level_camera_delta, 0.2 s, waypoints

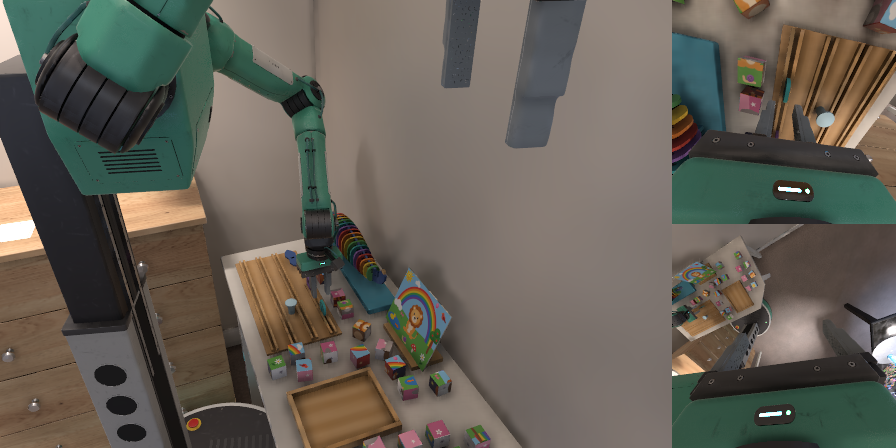R 96 89 308, 0 100 0, 11 0 -99, 110. L -55 815 1006, 0 100 0, -93 0 -37, 26. Base. Camera 889, -1 52 86, 100 2 0

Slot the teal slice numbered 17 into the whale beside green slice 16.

R500500500 L500512499 B500500500
